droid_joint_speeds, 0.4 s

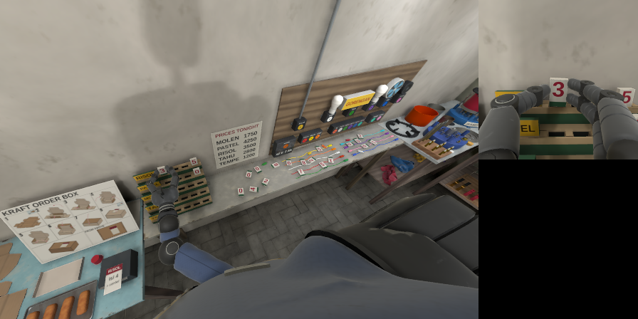R joints -4 -6 -49 107 47 -3 75, 695 156 256, 100 1 8, 1 -100 -6, 29, tips 0 -25 176, 15 26 178, -15 26 178. Torso joints 852. Base. Head -21 49. Camera 126 -29 885, 62 -23 -75, -36 -93 0

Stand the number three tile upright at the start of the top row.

[0.05, -0.01, 0.02, -0.09, -0.01, 0.03, 0.14, 0.91, 0.000, -0.012, 0.005, 0.000, 0.008, 0.003, 0.000, 0.007, 0.003, 0.000, 0.000, 0.000, 0.000, 0.00, 0.00]
